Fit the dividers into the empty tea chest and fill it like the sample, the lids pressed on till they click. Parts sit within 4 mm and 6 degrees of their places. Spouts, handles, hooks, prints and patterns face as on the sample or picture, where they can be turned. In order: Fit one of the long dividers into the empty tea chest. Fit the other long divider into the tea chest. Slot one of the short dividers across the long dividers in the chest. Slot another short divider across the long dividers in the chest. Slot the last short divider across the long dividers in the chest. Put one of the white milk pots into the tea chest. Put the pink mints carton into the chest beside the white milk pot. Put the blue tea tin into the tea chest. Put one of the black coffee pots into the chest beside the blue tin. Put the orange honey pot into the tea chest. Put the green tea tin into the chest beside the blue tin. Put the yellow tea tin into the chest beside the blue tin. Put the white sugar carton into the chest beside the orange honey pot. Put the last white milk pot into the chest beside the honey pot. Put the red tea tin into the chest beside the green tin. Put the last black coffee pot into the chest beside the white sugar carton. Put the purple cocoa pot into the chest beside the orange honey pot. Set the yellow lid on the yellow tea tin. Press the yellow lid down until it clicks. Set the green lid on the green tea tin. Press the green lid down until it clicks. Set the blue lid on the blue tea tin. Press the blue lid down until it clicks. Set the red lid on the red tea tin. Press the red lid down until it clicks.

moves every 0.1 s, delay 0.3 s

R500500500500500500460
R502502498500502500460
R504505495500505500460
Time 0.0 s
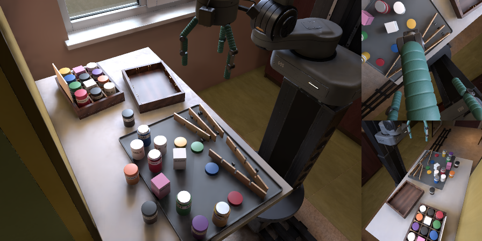C546 R519613411501600500447500585128e565522442

R507509490500510500460
R510514485500515500460
R512517482500517500460
R513518481500518500460
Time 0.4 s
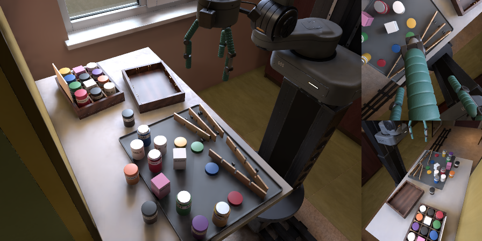C546 R520615409501600500452500587108e565522442

R513518481500519500460
R513518481499519500460
R513517481499519500460
R513518482500519500466
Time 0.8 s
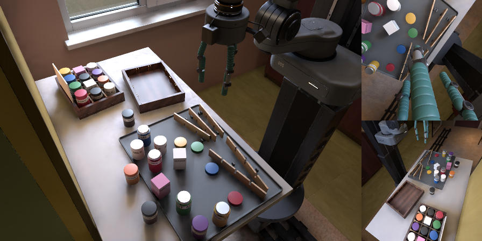C546 R525622402501600501476499597072e566522436

R513518482500519500500
R513517481499519500500
R513517481499519500500
R513518482500519500500
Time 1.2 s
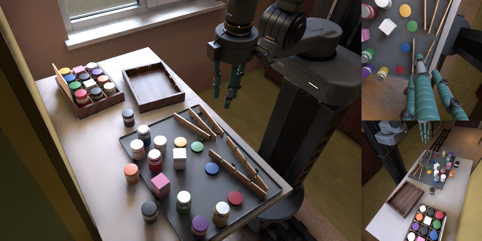C546 R531630394501600501504499600036e565523428

R513518481500519500500
R513518481499519500500
R513517481499519501500
R513517482500519501500
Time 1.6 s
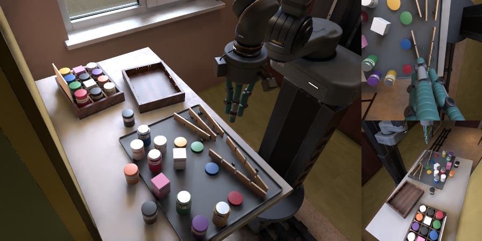C546 R536638386501600501532499595025e564523419

R513517481500519500500
R513517481499518500500
R511515485499515500500
R508510490500511500500
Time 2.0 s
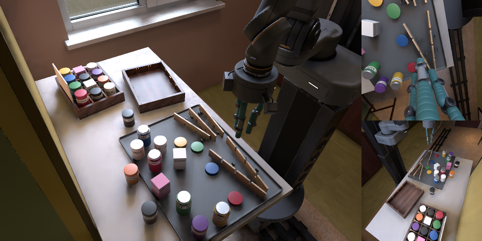C546 R542645378501600501557499582025e564524408

R504505494500506500500
hold
hold
hold
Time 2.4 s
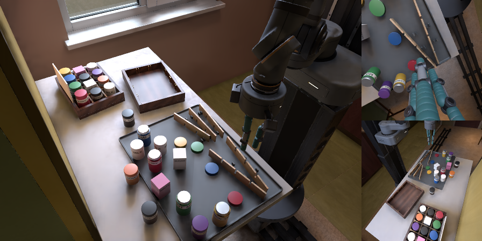C546 R546651372501600501572499570025e564527398

B500496500
B500488500
R500500501 B500482500
B500486500
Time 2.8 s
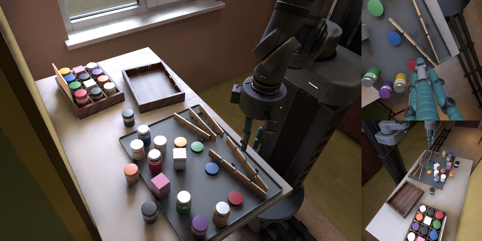C546 R546651372501600500573499568025e564527397

hold
hold
hold
hold
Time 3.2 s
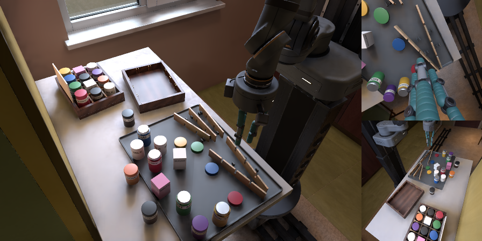C546 R543651377501600500573499568025e561527402

hold
hold
hold
hold
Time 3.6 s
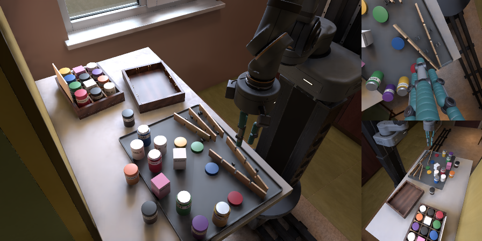C546 R543651376501600500573499568025e561527402

hold
hold
R500502500
R500508500e500508500
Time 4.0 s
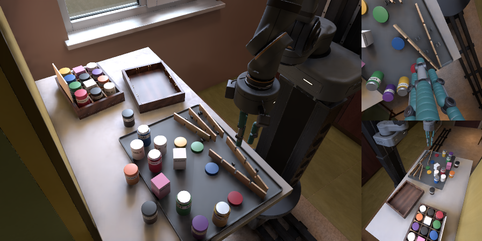C546 R543651376501600500573499568025e561527402

R500515500e501516501
R500522500e500521500
R500526500e497523496
R500525500e498522497
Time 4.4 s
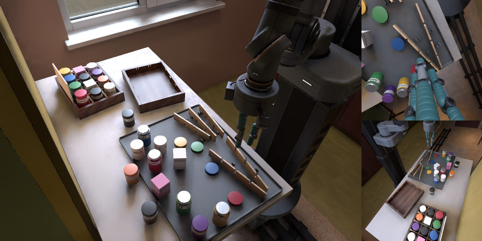C546 R543653376501600500573499568025e560528401

R500522499e499521499
R500521500e500521500
R500520500e501521501
R500521500e501521501
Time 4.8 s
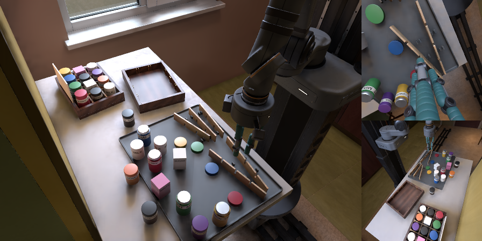C546 R543664376501600500573499568025e560538400

R500521500e500521500
R500521500e500521500
R500518500e502520503
R500512500e504516506
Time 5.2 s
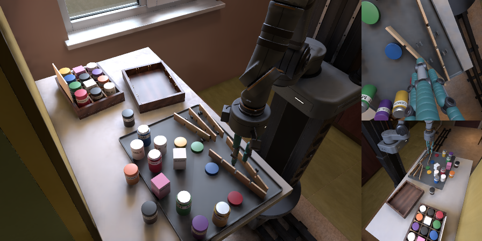C546 R543673376501600500573499568025e560547401

Re503508505
hold
hold
hold
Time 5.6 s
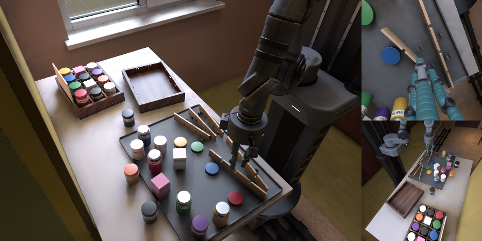C546 R543680376501600500573499568025e560555402

hold
R500506501
R500513501
R500519500
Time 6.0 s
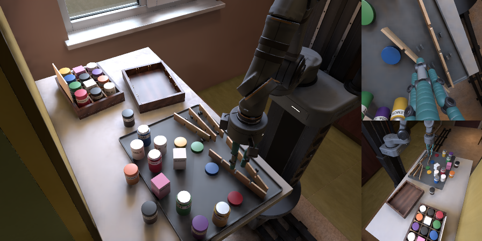C546 R543679376501600500573499568025e561555402

R500521499500501500500
R500518500
R501513500
R500506500
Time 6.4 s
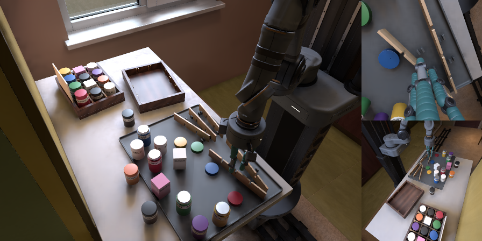C546 R543684377501600500573499568025e558557398

hold
R500501500
R500501500500500500475
hold
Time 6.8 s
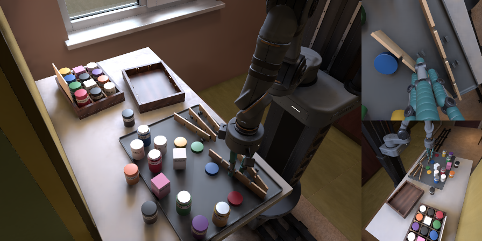C546 R543690377501600501574499568025e555560393

hold
hold
hold
hold
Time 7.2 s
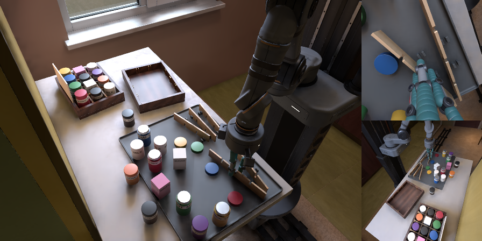C546 R543690377501600501574499568015e555561393

hold
hold
R500490500
R500480501
R499472502
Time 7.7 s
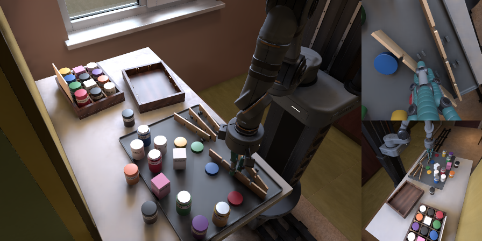C546 R543690377501600501574499568011e555561393

R497470506
R489477519501502499500
R479487534502503498500
R473493544502504498500
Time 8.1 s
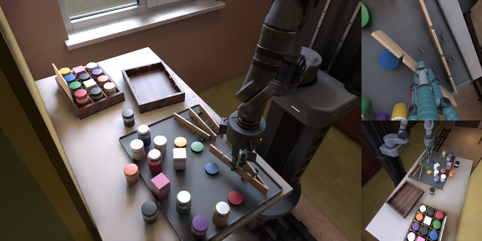C546 R543684377501600500574499568010e559557400

R471496548502504498500
R471497549502504498500
R472498549503504498500
R471499549503504498500
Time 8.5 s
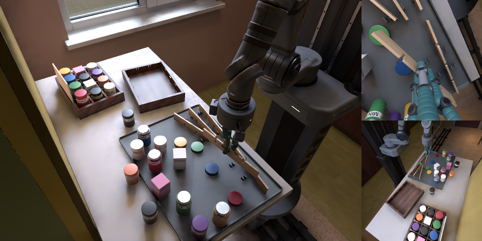C546 R537676387502600501575497566010e558554413

R471499549503504498500
R470499549503504498500
R471499548503504498500
R471500549503504498500
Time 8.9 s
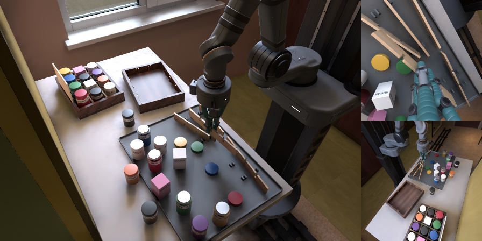C546 R523674410506600503580493560010e550553425

R471500549502504498500
R471500549502504499500
R471500549503504499500
R471500548503504498500
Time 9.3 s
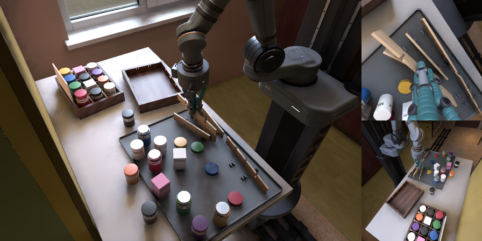C546 R511674431511599506583488555010e540555435

R471501548502504498500
R471501549502504498500
R471501549502504499500
R471501548503504499500
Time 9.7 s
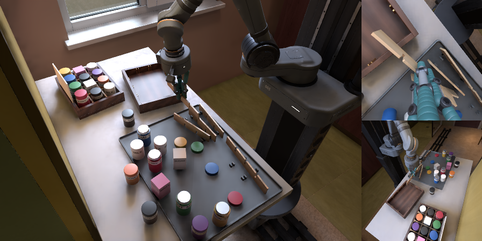C546 R499674452515599508585483549010e529559447

R472502547503504498500
R473504545502504498500
R475505541502503499500
R482507530502502500500
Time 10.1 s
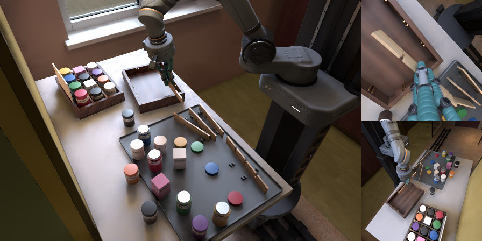C546 R488675470518598509587480544010e519566459

R489508517
R495505506
hold
hold
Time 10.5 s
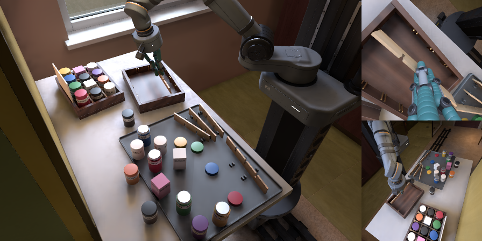C546 R477676488522597510589476539010e510575469

hold
R499500498
R498501497499501500500
R499504498
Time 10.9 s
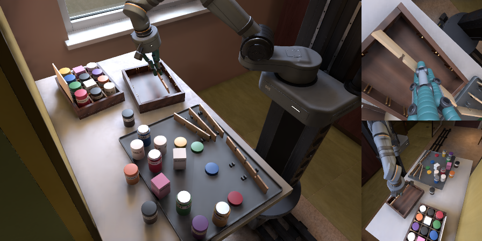C546 R475678491521597511589476539010e509577470

R500506499
R500505499
R500503499
R500503500499500499500
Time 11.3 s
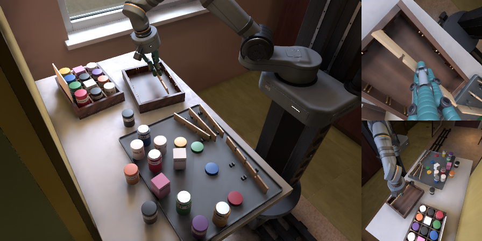C546 R475679490522597510589476538010e508577470

R500504500
R499503501499500500500
R499503500
R498503500
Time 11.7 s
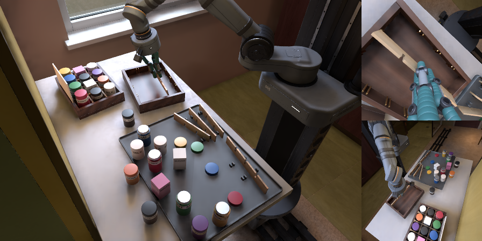C546 R475680490522597510589476538010e508578470

R498503499499500501500
R500503500497499506500
R503502502495500512500
R503501502494500514500
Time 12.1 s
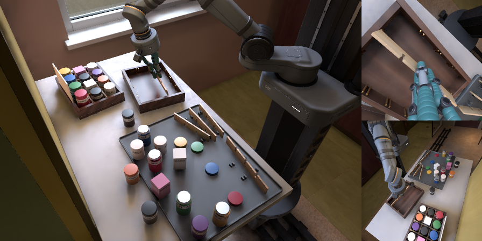C546 R474681490522597509589476538010e507579471

R503502501494500513500
R502501501496500508500
hold
hold
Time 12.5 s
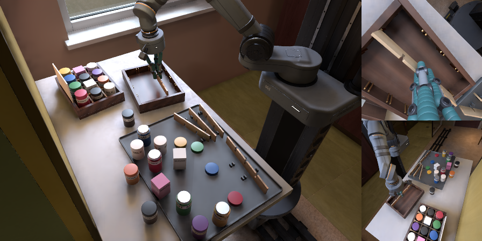C546 R475682490508600503591492540010e514573473

hold
R500506500
R500513500499500500500
R500515500
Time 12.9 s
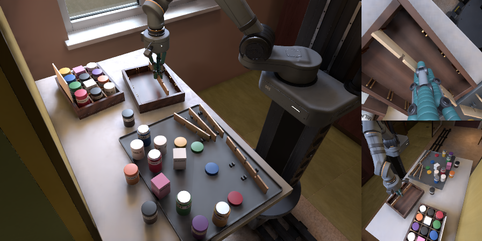C546 R476683491501600499592500540010e517570475

R500513500
R500508500
hold
hold
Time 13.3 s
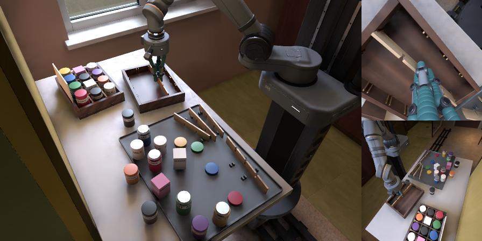C546 R476686491501600499592500540010e515572476

R500500500
hold
hold
hold
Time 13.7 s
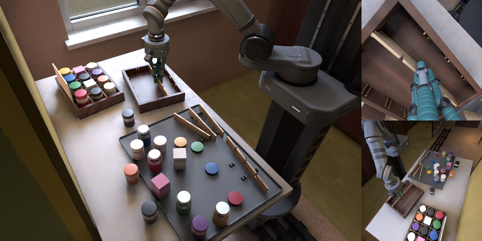C546 R476688491501600498592500540010e514573476

R499500500500500500510
R499500500500500500508
hold
hold
R501497500
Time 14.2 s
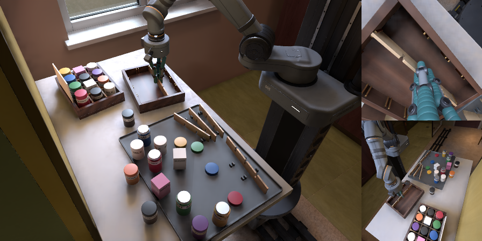C546 R476688491501600498592500540011e514573476

R501490500
R502483499500500500506
R503478496
R508479488
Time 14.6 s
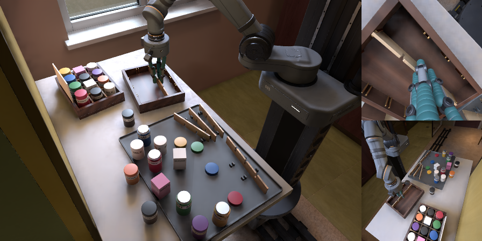C546 R475688491501600498592500540019e515573476

R518485475
R526492464
R530495459
R532497457
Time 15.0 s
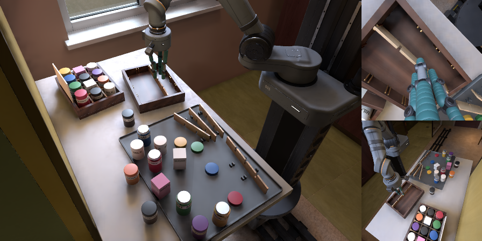C546 R478679487500600498592500540025e519568473

R532499457
R532499457
R532500456500499499500
R531500457
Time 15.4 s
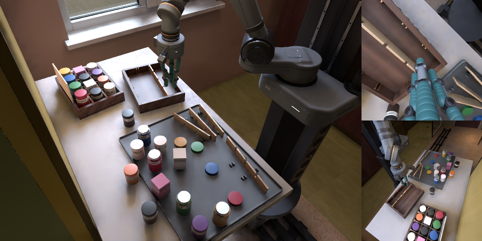C546 R491677470500600499592500540025e529560462

R531500458
R530500460
R525500467
R519500474e516498473
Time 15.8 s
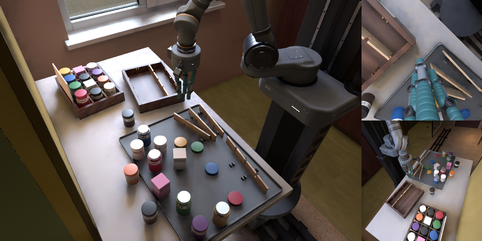C546 R505677451500600500591500541025e538555449

R517500476e516500469
R523500470e521500466
R529500463501499500500e527500463
R532500459e531500463
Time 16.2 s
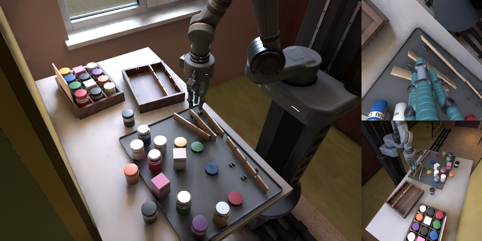C546 R514677439500600499591500541025e547553438

R532501457e531500466
R531501457e530501470
R532501457e530502473
R532501456e530502475
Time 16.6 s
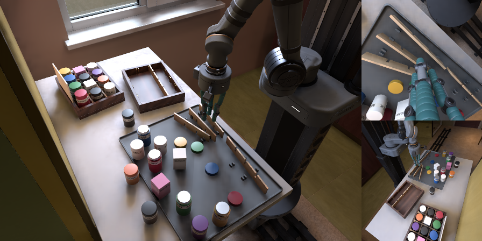C546 R527677422500600500591500541025e558553423

R533502456e530504476
R532504457e529506477
R531505458e527507479
R525506467e519507484
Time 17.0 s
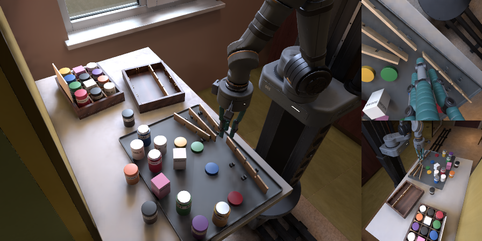C546 R538677406500600500591500541025e571554411

R516507478e510506489
R508506488499499500500
hold
hold
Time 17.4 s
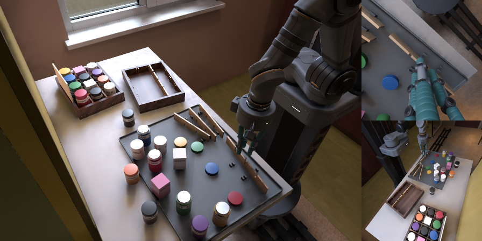C546 R551679389500600501591499541025e582557402

hold
R500505499
R500511499
R500516499e490510494
